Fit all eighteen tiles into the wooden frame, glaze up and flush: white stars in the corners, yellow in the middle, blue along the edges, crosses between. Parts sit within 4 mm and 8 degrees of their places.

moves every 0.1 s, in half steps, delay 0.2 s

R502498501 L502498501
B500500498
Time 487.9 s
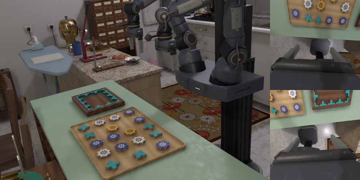C521 R494595644500600500454500589110e545517701 L529598563500600500454500589110e605517565

B501500491
B502500483
B502501474
L502500501 B503501465
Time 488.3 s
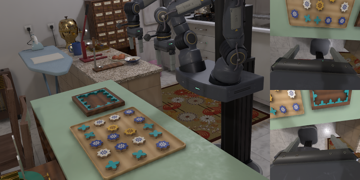C521 R494595646500600500456500590110e545517701 L528598564500600500456500590110e603517565

B504501458
B504501450
R502500501 B505501444
B506501438
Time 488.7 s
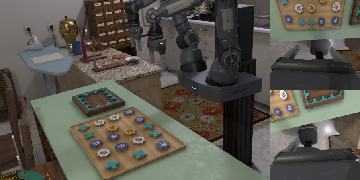C521 R493595657500600500467500594110e550517706 L518598572500600500466500594110e594517564

B506501433
B506502428
B506502424
B507501423
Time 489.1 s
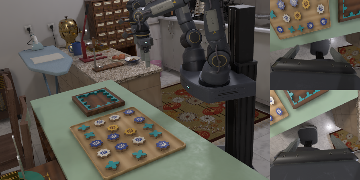C521 R496595678500600500486500599110e561517714 L504598589500600500485500599110e578517566

B507501419
B507502419
B507502417
B507501418
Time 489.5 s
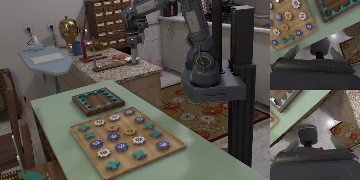C521 R503595698500600500506500600110e576517721 L492598610500600500506500600110e558517573

B507501423
B507502425
B506502429
B506501432
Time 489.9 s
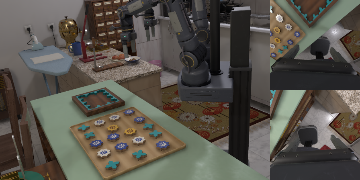C521 R519595722500600500533500594110e593517724 L484598640500600500533500594110e539517585

B506501438
B505501444
B504501452
B503501460
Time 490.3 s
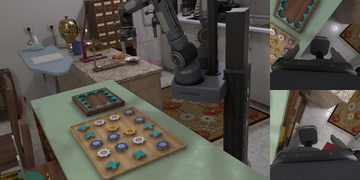C521 R534595736500600500551500586110e607517723 L484598662500600500551500586110e526517598

B503501468
B502501475
B502500484
B501500492
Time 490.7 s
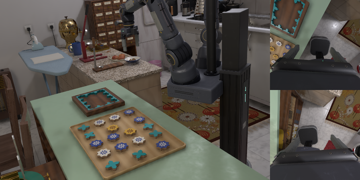C521 R544595742500600500561500579110e616517721 L486598675500600500561500579110e520517607

hold
hold
hold
hold
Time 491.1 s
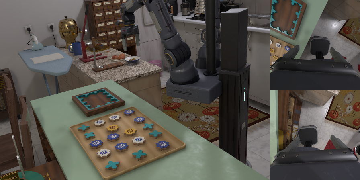C521 R546595743500600500563500578110e618517720 L486598678500600500562500578110e519517610

L498506484500498500460
L492514466500496500460
L486524449500494500460
L483530437500494500500
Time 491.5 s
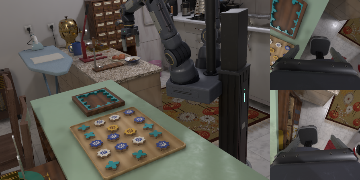C521 R546595743500600500563500578110e618517720 L485599675500600500562500579110e519517609

L478536422500492500500
L476542412500492500470
L474546407500492500500
L474546407499492502500
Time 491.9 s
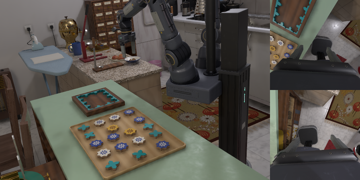C521 R546595743500600500563500578110e618517720 L481607660501600500557500582076e521517602

L473546402499492502500
L473546402500492500500
L473546402500492500500
L473548402500492500500
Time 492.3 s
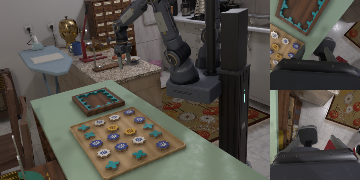C521 R546595743500600500563500578110e618517720 L475617640500600500552500585067e523517596

L474546407499492502500
L472546404499492502500
L472546404498492499500
L472548404498492499500
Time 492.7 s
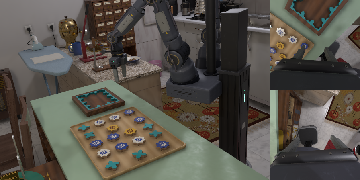C521 R546595743500600500563500578110e618517720 L468628619500600500547499588067e522517594

L474552407499492502500
L476558412499492502500
L479564420499492502500
L483568432499492502500
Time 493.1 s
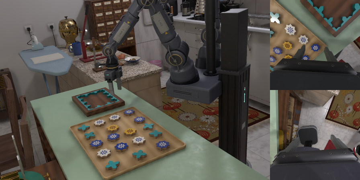C521 R546595743500600500563500578110e618517720 L462640598501600500541500591067e514520596

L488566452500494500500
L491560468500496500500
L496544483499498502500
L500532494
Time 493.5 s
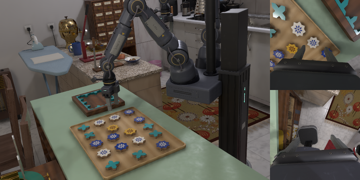C521 R546595743500600500563500578110e618517720 L458655585501600500537499593067e500529595

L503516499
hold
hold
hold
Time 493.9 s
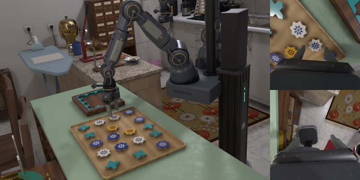C521 R546595743500600500563500578110e618517720 L457661584500600500536500593067e494534594

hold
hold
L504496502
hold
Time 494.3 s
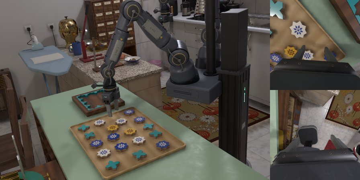C521 R546595743500600500563500578110e618517720 L457661584500600500536500593067e494534594

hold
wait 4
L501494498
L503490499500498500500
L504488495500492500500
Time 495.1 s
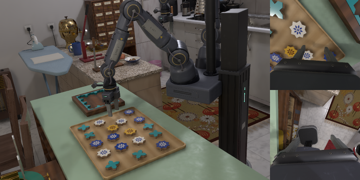C521 R546595743500600500563500578110e618517720 L458660584500600500536500593067e494533594

L508490492500486500500
L511492489500478500500
L514494488500470500500
L513496484500468500500
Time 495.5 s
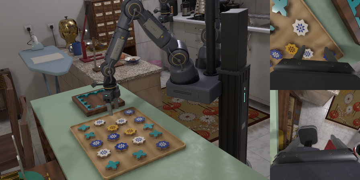C521 R546595743500600500563500578110e618517720 L458658583500600500529500596067e496532594

L515498480500466500500
L517498479500466500500
L519498480500466500500
L519498480500468500500
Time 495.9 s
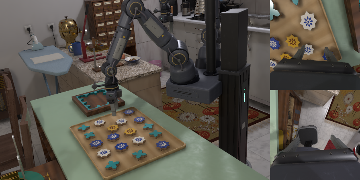C521 R546595743500600500563500578110e618517720 L461658580500600500508500600067e497531594

L517500481500468500500
L514502482499468502500
L513502484499468502500
L514502486500466500500
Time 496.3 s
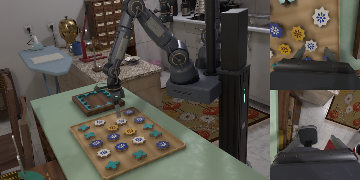C521 R546595743500600500563500578110e618517720 L464658575500600500479500598067e498531593

L511504489500468500500
L508506490500474500500
L508506492500482500500
L506506496500490500500
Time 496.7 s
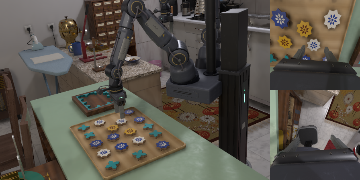C521 R546595743500600500563500578110e618517720 L467659572500600500456500590067e497531593

L505504498
L503502499
hold
hold
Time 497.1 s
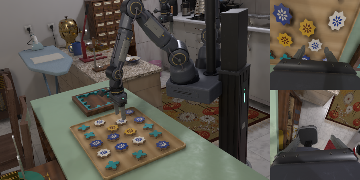C521 R546595743500600500563500578110e618517720 L467660571500600500450500587067e496532593

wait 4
L502514501
L501530503500502500500
L502532501
L503524499
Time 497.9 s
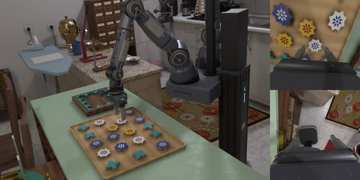C521 R546595743500600500563500578110e618517720 L467662571500600500451500587067e495533593

L503512499
L502508501
hold
hold
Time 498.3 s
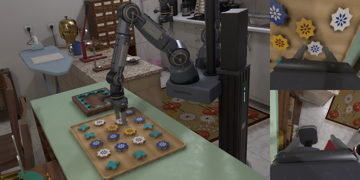C521 R546595743500600500563500578110e618517720 L467667571500600500451500587067e491537591

L503498499500500500496
hold
L502498501
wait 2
L503498499500500500496
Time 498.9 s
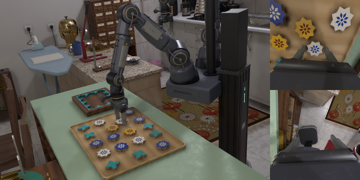C521 R546595743500600500563500578110e618517720 L467668571500600500451500587067e491537591

hold
L501498498500500500496
hold
L502498501499500502496
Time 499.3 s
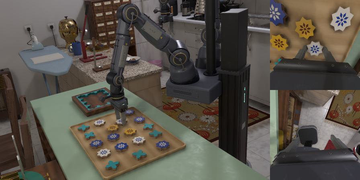C521 R546595743500600500563500578110e618517720 L467668571501600500451500587059e491537591

hold
hold
hold
hold
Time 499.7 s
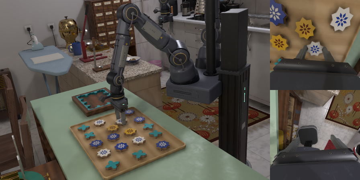C521 R546595743500600500563500578110e618517720 L467668571500600499451500587056e491537591

L503482499
L502466501
L498452510502498501500
L492448525500494500500
L482460553500492500500
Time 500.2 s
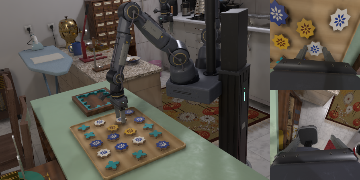C521 R546595743500600500563500578110e618517720 L467665571500600500451500587056e493535592

L472478579500492500500
L466490592501490498500
L465496596500490500500
L462498597500490500500
